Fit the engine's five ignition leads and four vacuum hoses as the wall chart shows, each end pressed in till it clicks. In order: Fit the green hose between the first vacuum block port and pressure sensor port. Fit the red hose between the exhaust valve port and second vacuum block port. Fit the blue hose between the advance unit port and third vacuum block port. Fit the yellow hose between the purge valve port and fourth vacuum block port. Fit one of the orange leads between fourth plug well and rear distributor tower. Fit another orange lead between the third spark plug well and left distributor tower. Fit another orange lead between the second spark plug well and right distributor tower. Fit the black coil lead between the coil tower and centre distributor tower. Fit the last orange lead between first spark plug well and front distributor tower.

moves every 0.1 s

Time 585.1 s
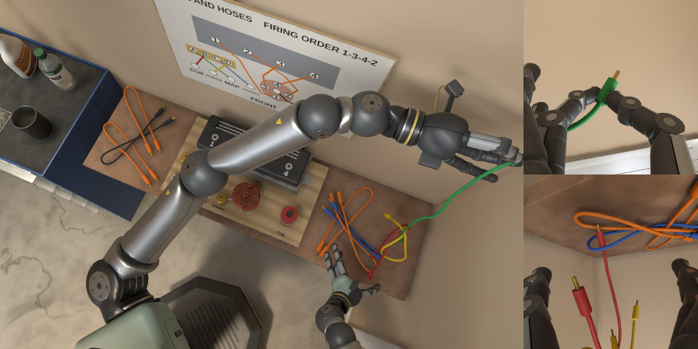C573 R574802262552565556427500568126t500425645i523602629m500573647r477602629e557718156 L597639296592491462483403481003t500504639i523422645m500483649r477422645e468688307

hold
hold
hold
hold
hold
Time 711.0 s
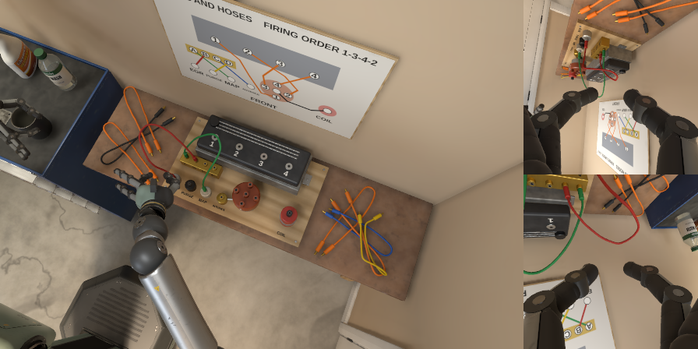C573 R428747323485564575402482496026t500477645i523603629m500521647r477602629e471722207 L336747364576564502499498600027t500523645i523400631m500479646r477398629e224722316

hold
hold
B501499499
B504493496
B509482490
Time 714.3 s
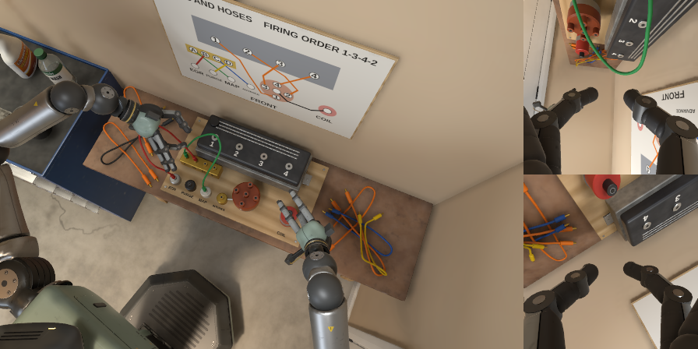C573 R536763296506581559434459563026t500477645i523603629m500521647r477602629e536722183 L443747352574565483524498597027t500523645i523400631m500479646r477398629e324722334

R523528511486535520500e494475541
R524526510486537518500e490472546
R524528510486538515500e486475549
R525530511486539513500e480476556
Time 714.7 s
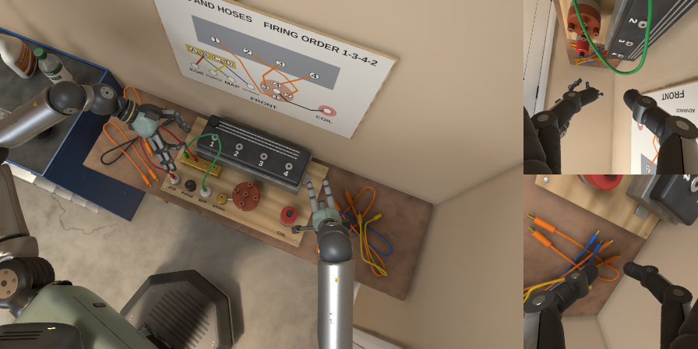C573 R546776300507593537489464593026t500477645i523603629m500521647r477602629e533712201 L443747352575564483524498597027t500523645i523400631m500479646r477398629e323722334

R526533512487539511500e475485563
R526534511488538508500e471501567
R523539510490533505500e469517566
R520543509492525503500e467528560
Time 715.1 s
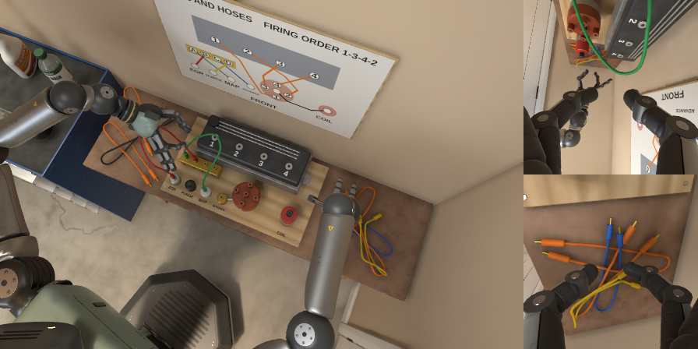C573 R557791305508599514544484588026t500477645i523603629m500521647r477602629e521710228 L443747352575564483524498597027t500523645i523400631m500479646r477398629e323722334

R513541505496514501500
R506534503
R502521499
hold
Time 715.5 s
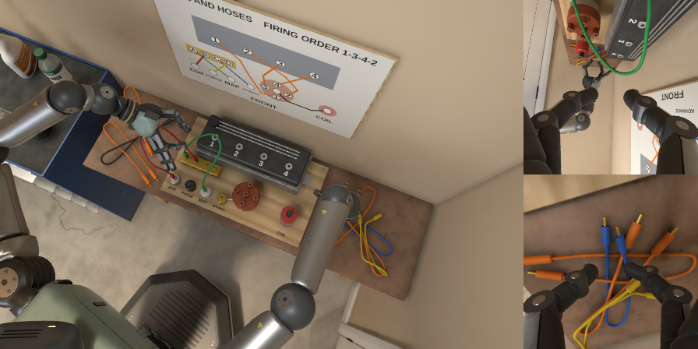C573 R561806308508599509555488583026t500477645i523603629m500521647r477602629e515720239 L443747352575564483524498597027t500523645i523400631m500479646r477398629e323722334

R500500497
hold
hold
hold
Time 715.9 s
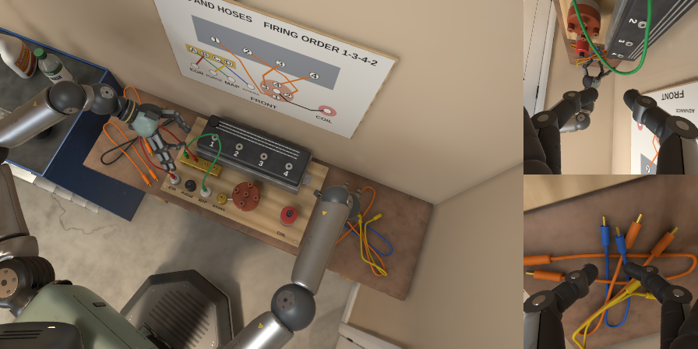C573 R561806308508599510555487583026t500477645i523603629m500521647r477602629e515720238 L443747352575564483524498597027t500523645i523400631m500479646r477398629e323722334

R499500497
R500500496
R500500496
hold
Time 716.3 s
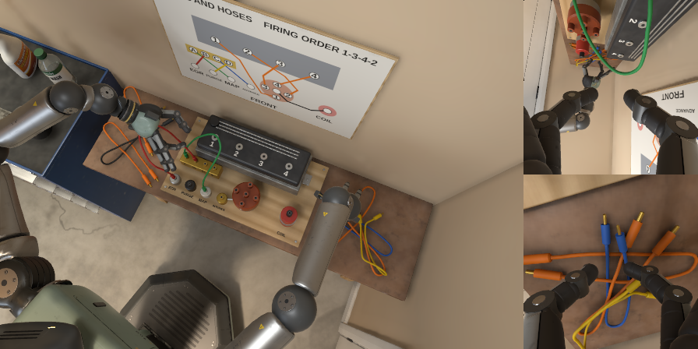C573 R562806307509599510555487583026t500477645i523603629m500521647r477602629e515720238 L443747352575564483524498597027t500523645i523400631m500479646r477398629e323722334

hold
R497501499499500500500
R489509503497501502500t500501500m500497499
R480517508496502504500t500508498i500497503m500487496r500498501
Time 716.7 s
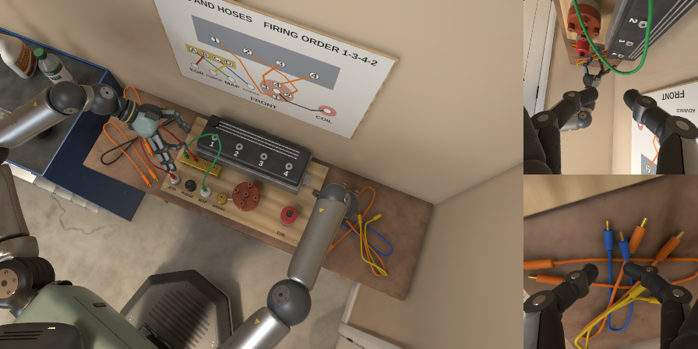C573 R559809308506600507556491582025t500478645i523603629m500520646r477602629e513722241 L443747352575564483524498597027t500523645i523400631m500479646r477398629e323722334

R478522511495502505500t500501500i500500501m500498500r500500499
R482522509496502504500t500508497i500497503m500488496r500499501
R487518505498501502500t500498501i500501499m500505502r500502498
R496518498e500508499
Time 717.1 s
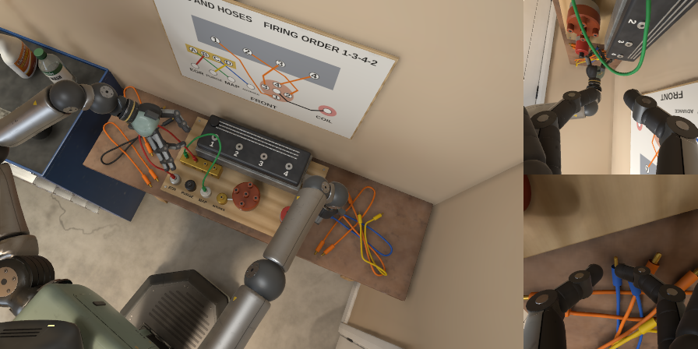C573 R552818313502600501558498582014t500482644i523601631m500513645r477602629e500734252 L443747353575564483524498597027t500523645i523400631m500479646r477398629e323722334

R499515496e504503496
R499512495i500502498m500504501r500503497e504503498
R497508492r500504496
R493505487r500504496
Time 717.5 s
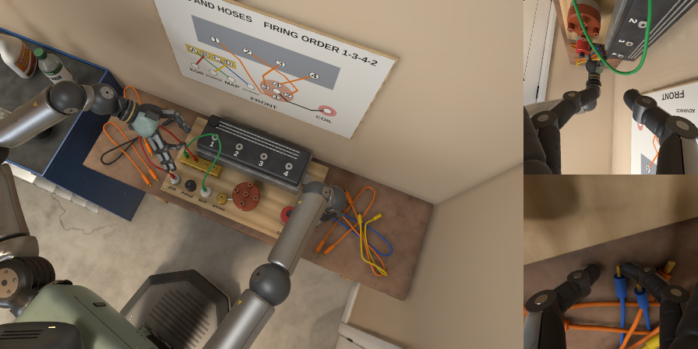C573 R552823311502600502558498581021t500480645i523601631m500519646r477600632e503734250 L443747352575564483524498597027t500523645i523400631m500479646r477398629e323722334

R492500483r500504496
R491500481i500503497r500504496
R491500482t500498501r500504496
R492499485t500497501
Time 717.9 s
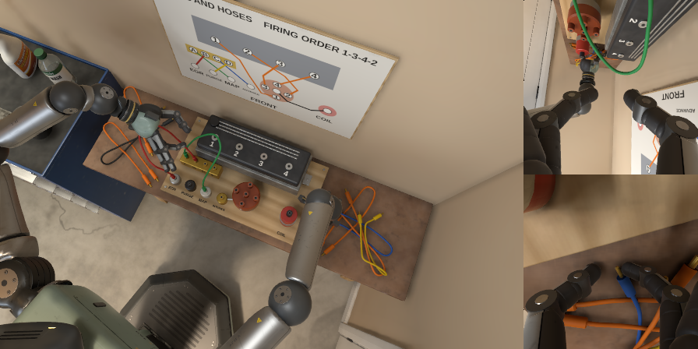C573 R548823304502600502558497581021t500480645i523601631m500519646r477599632e514728240 L443747352575564483524498597027t500523645i523400631m500479646r477398629e323722334

R495492491
R500485496
R510477497t500499500
R521473494t500501500
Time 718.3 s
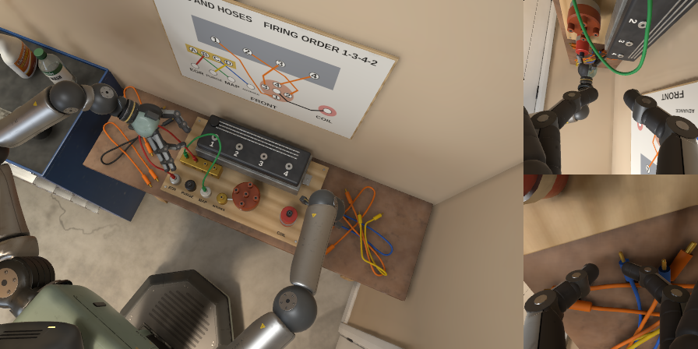C573 R551816303502600502558498581024t500478645i523601631m500519646r477599632e516724237 L443747352575564483524498597027t500523645i523400631m500479646r477398629e323722334

R527475493t500501500r500504496
R525482493
R515489495
R504495497
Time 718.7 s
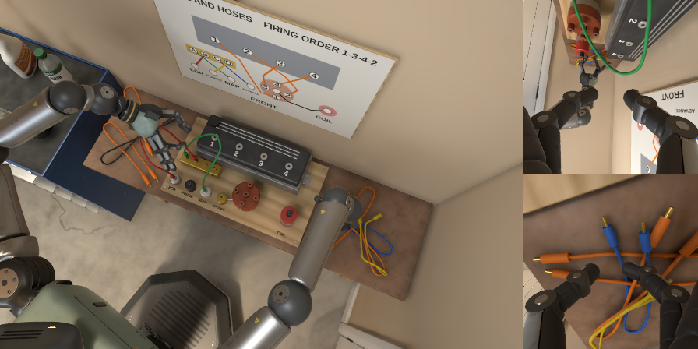C573 R559810301501600502558498581023t500479645i523601631m500519646r477599633e513723241 L443747352575564483524498597027t500523645i523400631m500479646r477398629e323722334

Rr500504496
hold
hold
Rr500504496
R495504499501495499500
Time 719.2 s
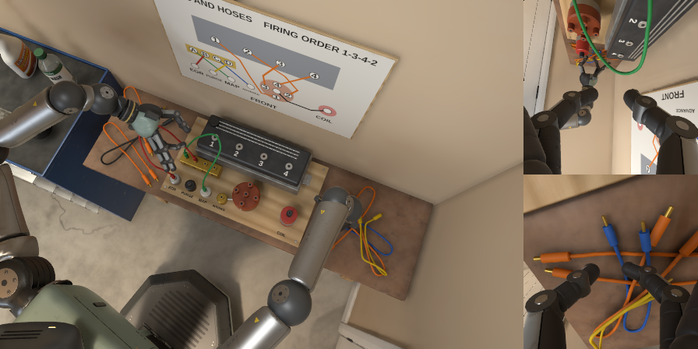C573 R559810301502600502557497582023t500479645i523601631m500519646r477598633e513723241 L443747352575564483524498597027t500523645i523400631m500479646r477398629e323722334

R487509502505485498500
R485513504507481498500r500504496
R489515504507482497500
R493517503505487498500
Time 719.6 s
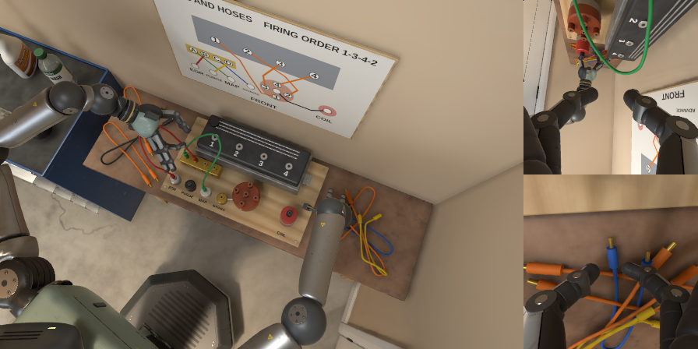C573 R554816304504599511534488593023t500479645i523601631m500519646r477598633e521721231 L443747352575564483524498597027t500523645i523400631m500479646r477398629e323722334

R497515502
R499513501r500504496
R499511500500500500500
R500508499
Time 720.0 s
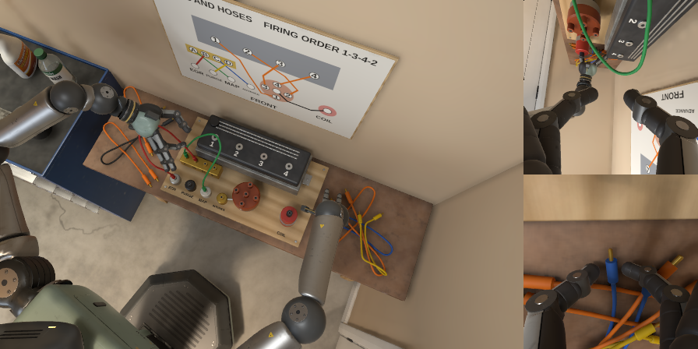C573 R554822305504599512532487594023t500479645i523601631m500519646r477598633e521725231 L443747352575564483524498597027t500523645i523400631m500479646r477398629e323722334

R500507499r500506494
R500506498
hold
R500504499r500504496
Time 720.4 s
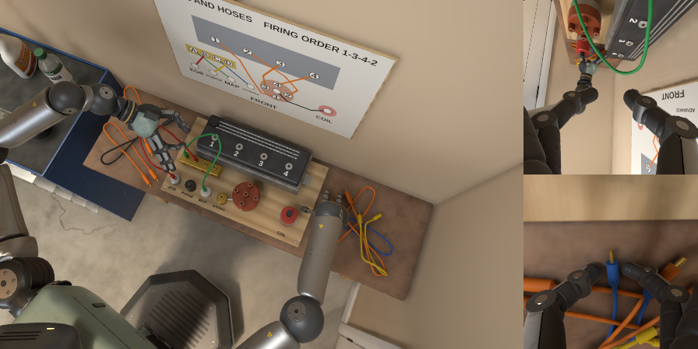C573 R554823305504599512532487594022t500480645i523601631m500519646r477599632e520726232 L443747352575564483524498597027t500523645i523400631m500479646r477398629e323722334

Rt500499500
Rt500499500
Rt500503500i500502498m500497500
R501504498m500495500
Rr500504496e498501502
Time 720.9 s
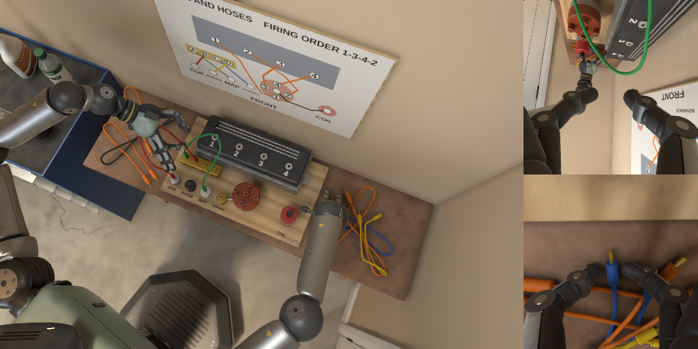C573 R554823305504599512532488594019t500480644i523600631m500517647r477598633e520726233 L443747352575564483524498597027t500523645i523400631m500479646r477398629e324722334

Rt500503501m500495500
Rt500503501m500495500
Rt500503501m500495500
Rt500504500m500495500
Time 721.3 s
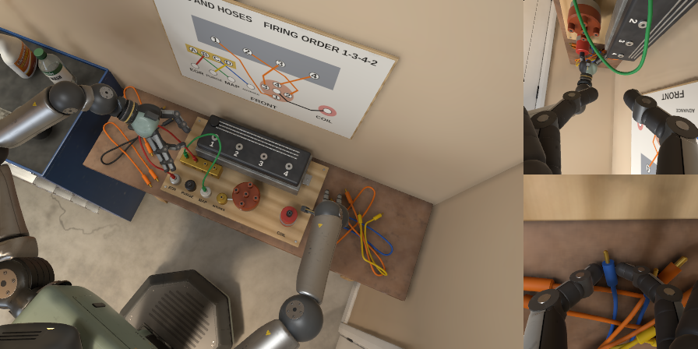C573 R554823304504599511532488594012t500483645i523600632m500512647r477598633e520725233 L443747352575564483524498597027t500523645i523400631m500479646r477398629e324722334

Rt500505500m500495500
Rt500502499m500496498
R500503499t500506498i500500499m500489495r500502498
R500502499t500510496i500497502m500482491r500499501
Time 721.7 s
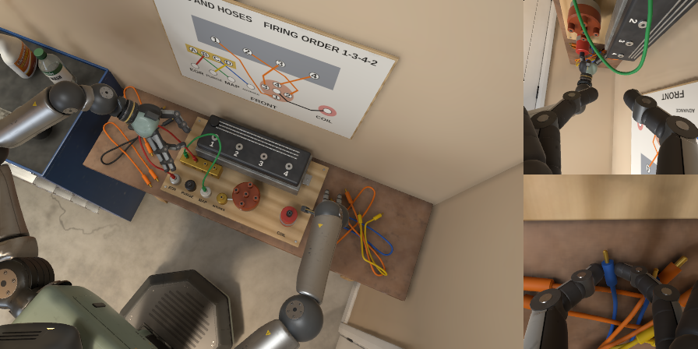C573 R554823304504599511532488594009t500484645i523600632m500510647r477598633e520725233 L443747352575564483524498597027t500523645i523400631m500479646r477398629e324722334

R500501499t500512495i500494505m500481490r500496503
Ri500495504m500482491r500495504
Ri500496503r500494504
Ri500497502r500494504
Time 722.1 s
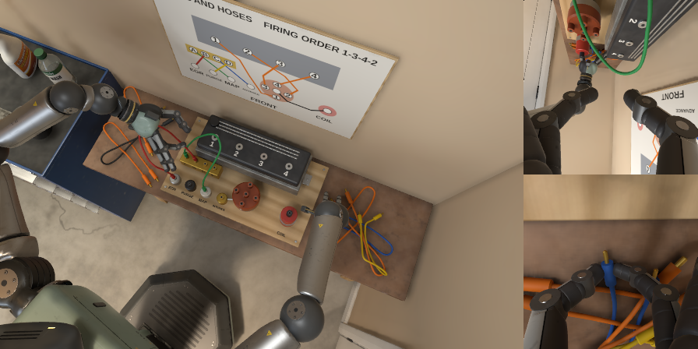C573 R554823305504599512532488594007t500485644i523592638m500509646r477593637e520725232 L443747352575564483524498597027t500523645i523400631m500479646r477398629e323722334

Ri500497502
Rr500495503
Ri500498501r500495503
R500500499t500517493i500498501m500476487
R500498499i500498501m500474486r500496502
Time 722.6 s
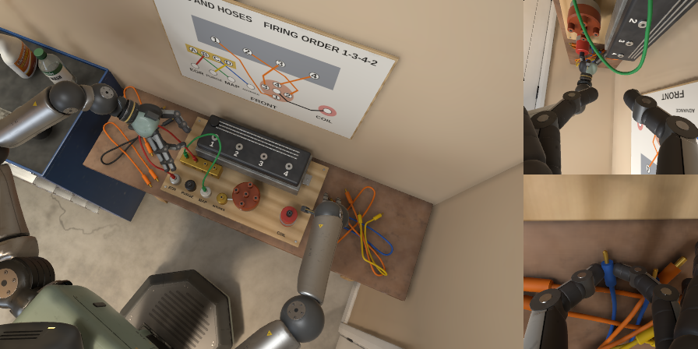C573 R554823305504599512532488594007t500485644i523588640m500509646r477585642e520725232 L443747352575564483524498597027t500523645i523400631m500479646r477398629e323722334

R499496499t500518492i500496502
R497494499i500496502m500474485
R495490500i500496502r500497501
R492484502i500496502
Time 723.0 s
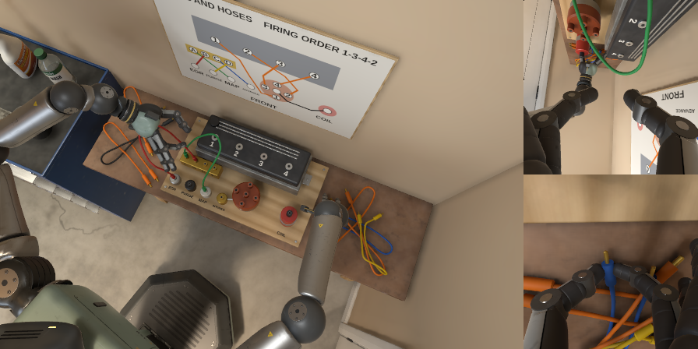C573 R553821305504599512532487594006t500485644i523584642m500509646r477582643e521724232 L443747352575564483524498597027t500523645i523400631m500479646r477398629e323722334

R490479503
R488476504i500496502r500497501
R487473505
R486473505
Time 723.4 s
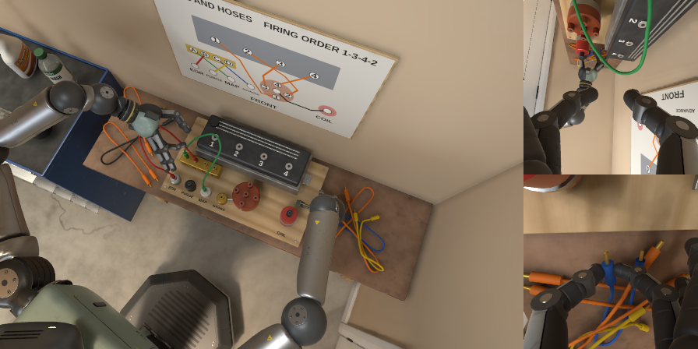C573 R549811307504599512532487594006t500485644i523580644m500509646r477578645e520718231 L443747352575564483524498597027t500523645i523400631m500479646r477398629e323722334

R487473506
R486474506
R486474506e491484507
R485474507
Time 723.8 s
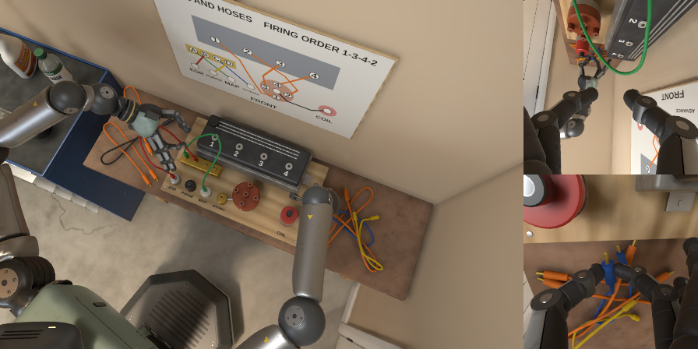C573 R543800311504599512532487594006t500485644i523580645m500509646r477578645e518711232 L443747352575564483524498597027t500523645i523400631m500479646r477398629e323722334

R484475507
R483478507
R482481509
R480482510
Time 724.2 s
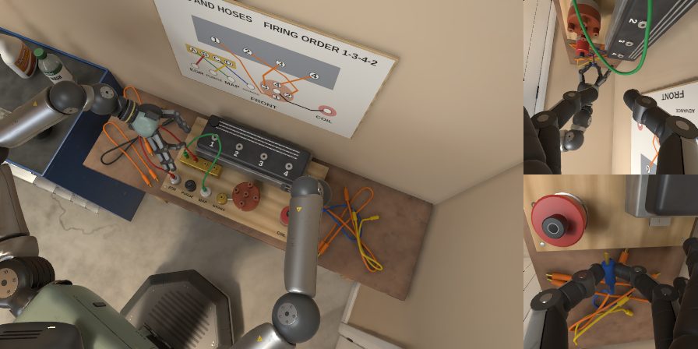C573 R536791315504599512532487594006t500485644i523580645m500509646r477578645e515706235 L443747352575564483524498597027t500523645i523400631m500479646r477398629e323722334

R479485511
R477486512
R478488511
R481491509
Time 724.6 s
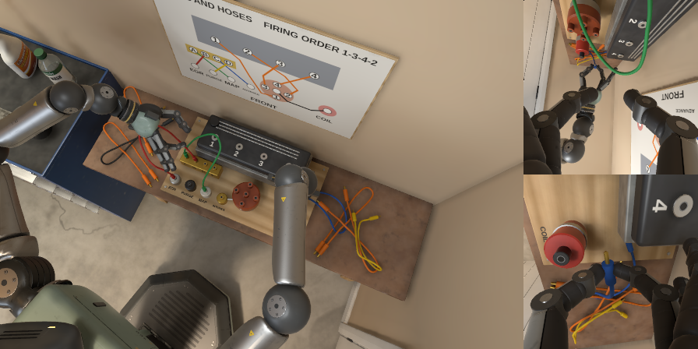C573 R526785320504599512532487594006t500485644i523580645m500509646r477578645e510704239 L443747352575564483524498597027t500523645i523400631m500479646r477398629e323722334

R487494506
hold
hold
hold
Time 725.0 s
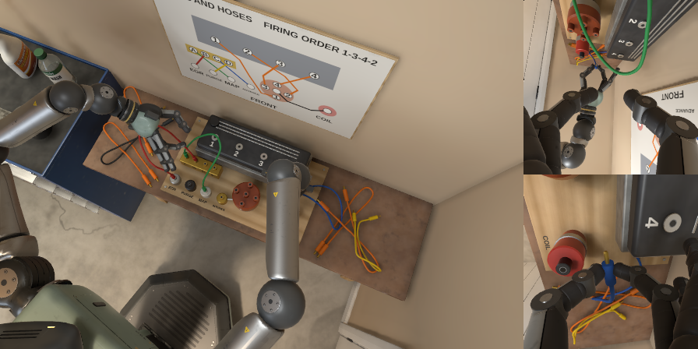C573 R523783323504599512532487594006t500485644i523580645m500509646r477578645e508703241 L443747352575564483524498597027t500523645i523400631m500479646r477398629e323722334

hold
hold
hold
hold
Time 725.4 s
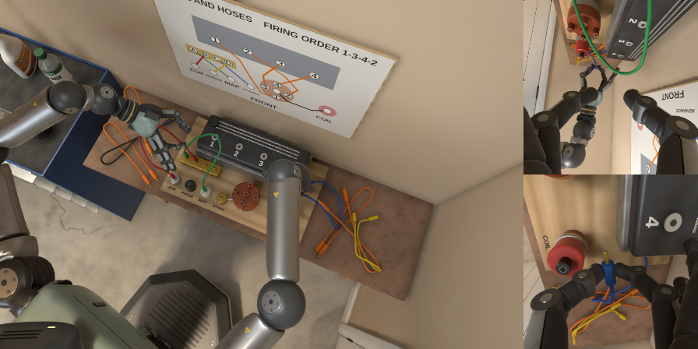C573 R523783322504599512532487594006t500485644i523580645m500509646r477578645e508703241 L443747352575564483524498597027t500523645i523400631m500479646r477398629e323722334

hold
hold
hold
hold
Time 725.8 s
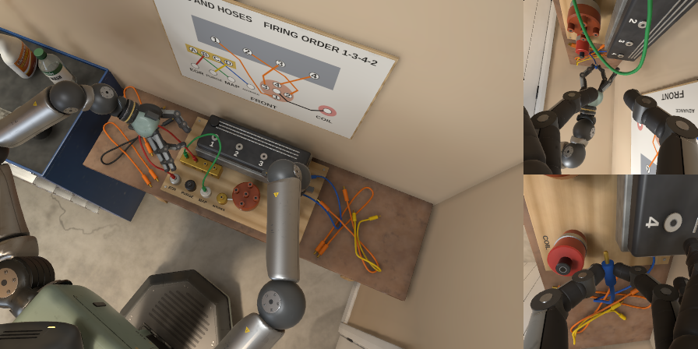C573 R523783322504599512532487594006t500485644i523580645m500509646r477578645e508703241 L443747352575564483524498597027t500523645i523400631m500479646r477398629e323722334

hold
hold
hold
hold
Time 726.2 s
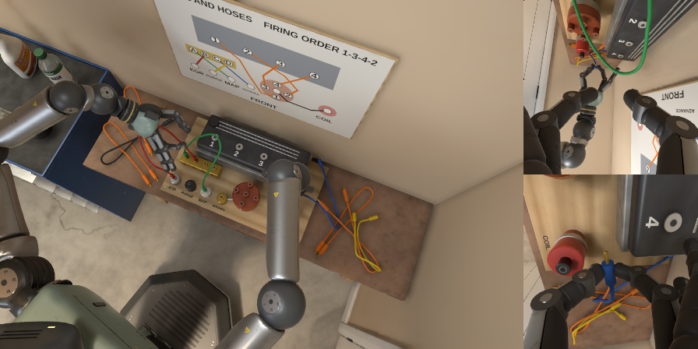C573 R523783322504599512532487594006t500485644i523580645m500509646r477578645e508703241 L443747352575564483524498597027t500523645i523400631m500479646r477398629e323722334

hold
hold
R506494494505506503500t500520490i500499500m500470482 L515500492506505495500
R512488490510513507500t500522489m500467479 L530501485514511490500
R518485486515519513500t500523489i500499500e538505454 L543502479522516486500
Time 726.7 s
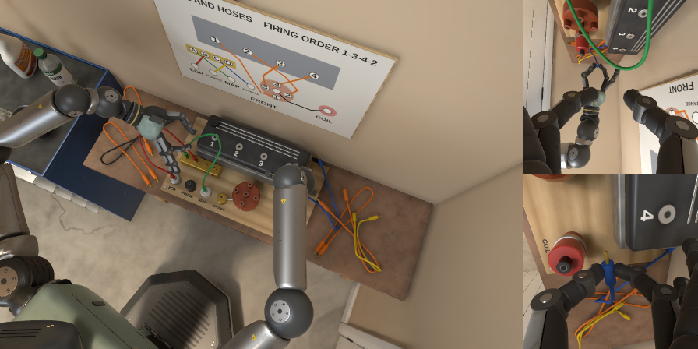C573 R525781321501598519541483590006t500485644i523578645m500509646r477578645e514703234 L449747350578561483531487594027t500523645i523400631m500479646r477398629e325723335

R519485485518522517500t500523488i500499500 L548502477527518482500
R518484486518523520500m500466478 L547503477530518479500
R517484487517523523500 L544504479533518478500
R515485488516522525500 L541503481535516478500
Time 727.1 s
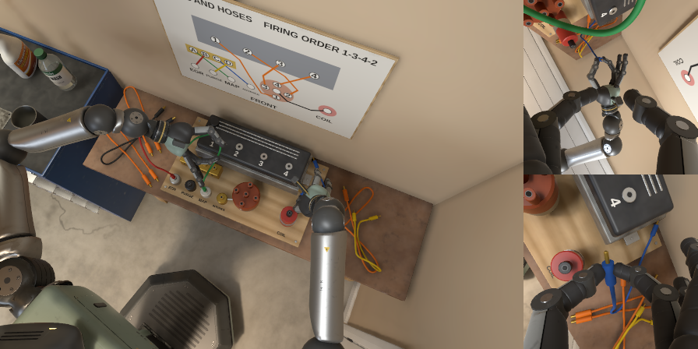C573 R533775316484588546573479565006t500486644i523577645m500509646r477578645e530711210 L470748341588544483543440567027t500523645i523400631m500479646r477398629e332729337

R515486488515521527500 L541504481536514477500e522516506
R516487489514520528500e512529459 L540504481536512478500
R516487489513518530500 L540503482538510478500
R515486489512516531500 L539503482538507478500
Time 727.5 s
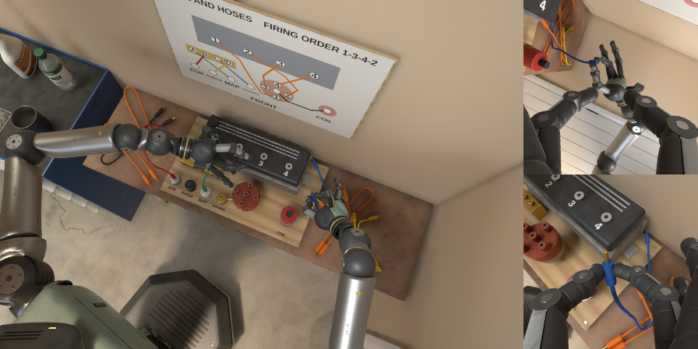C573 R540768312469566569593504537006t500486644i523577645m500509646r477578645e536724190 L488749333596522484525405516027t500523645i523400631m500479646r477398629e342736339

R514487489511514531500e503538475 L538505482537504479500
R513487490509510529500e499542487 L535504484534502481500
R513489491508508526500e497545497 L531503485530501484500
R513488492507507525500e494545505 L531503486528499485500
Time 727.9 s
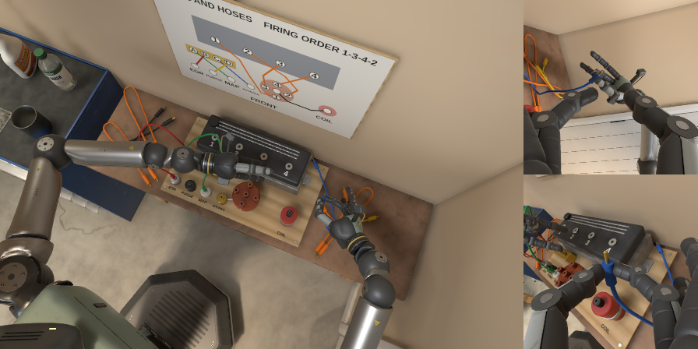C573 R546763308459540582589540524006t500486644i523577645m500509646r477578645e536741182 L504751326599503485498406467027t500523645i523400631m500479646r477398629e355744339

R515486490507505527500e491542512 L538504482532497483500
R516485489507504526500e491534516 L545504479535496481500
R510490493504502516500e493518512 L548506477532495483500
R502495497 L545506478525494487500
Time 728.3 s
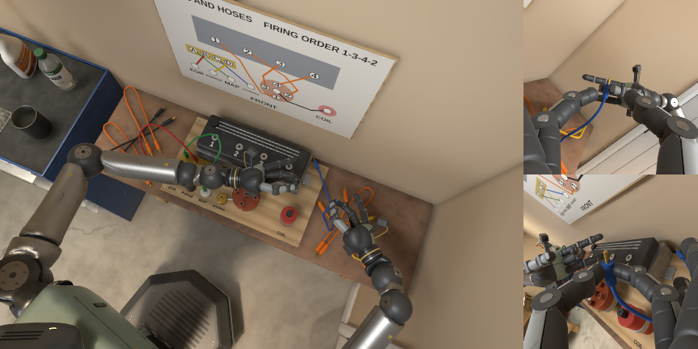C573 R552759304455518587572565524006t500486644i523577645m500509646r477578645e533755186 L523753318598484487480435427027t500523645i523400631m500479646r477398629e377752335

R498495499501500501500 L536508480514496492500
L526506485
L512504492
L503501497500500500500
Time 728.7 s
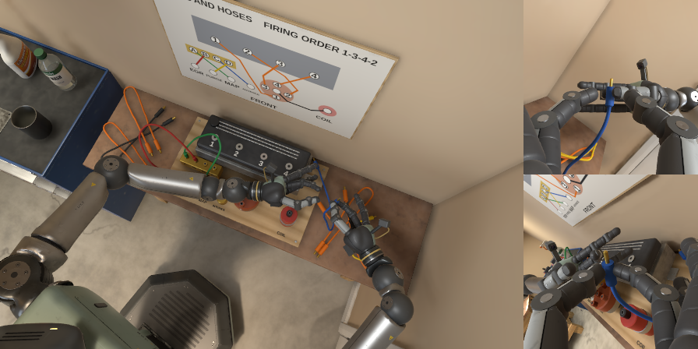C573 R552758304455517587571566524006t500486644i523577645m500509646r477578645e533755186 L536756312597478488478446419027t500523645i523400631m500479646r477398629e391756329

hold
hold
hold
hold
R497498501 L497498500
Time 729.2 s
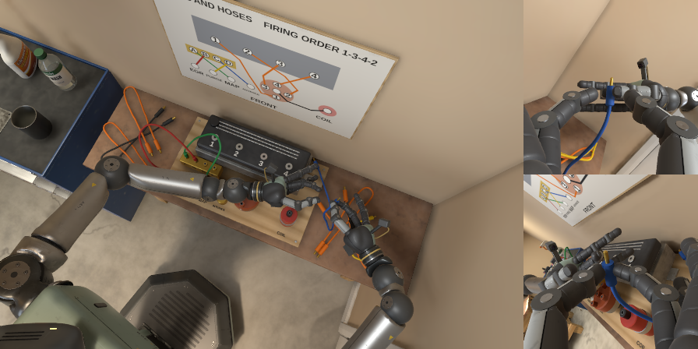C573 R552758304455517587571566524006t500486644i523577645m500509646r477578645e533755186 L536756312597478488478446419027t500523645i523400631m500479646r477398629e391757329

hold
hold
L498499500
hold
hold
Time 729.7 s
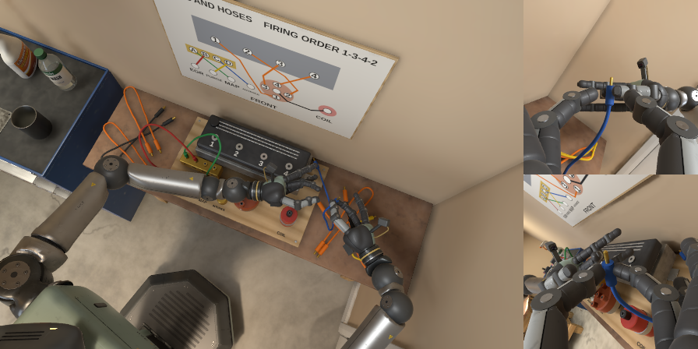C573 R552758305455517587571566524006t500486644i523577645m500509646r477578645e533755186 L535756312597478488478446419027t500523645i523400631m500479646r477398629e391756329

L504502495500499499500
L514507490500498498500
L521510486499498496500e528511480
L522509486499498496500e530507479
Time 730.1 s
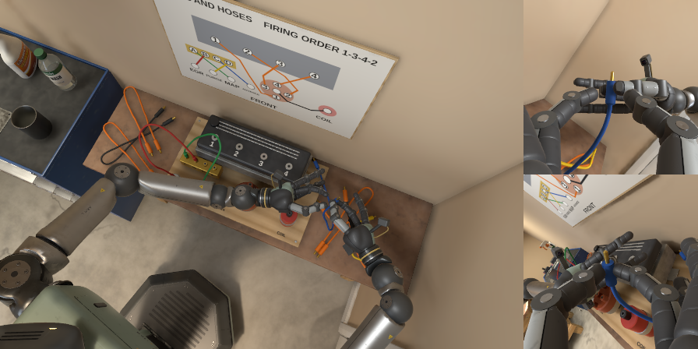C573 R552758305455517587571566524006t500486644i523577645m500509646r477578645e533755186 L542759308596475490478446419027t500523645i523400631m500479646r477398629e397759324

L518507488500498497500e526505481
R496498500 L515504491
Rt500519491 L511502494
L505498498
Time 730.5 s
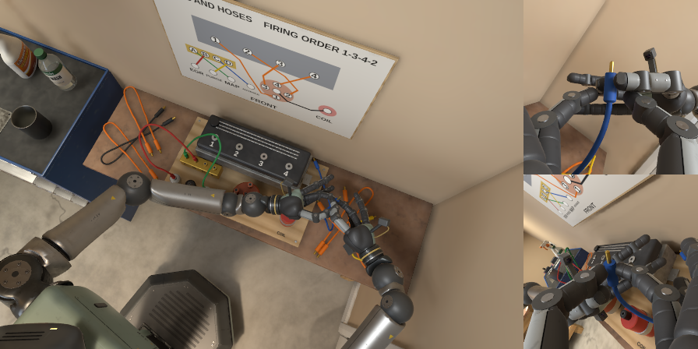C573 R552757305454517587571566524006t500488643i523577645m500511647r477578645e533755187 L549761305596473492478447418026t500523645i523400631m500479646r477398629e406761318

Rm500463476
hold
Li500498498
L498499500t500497500m500504500
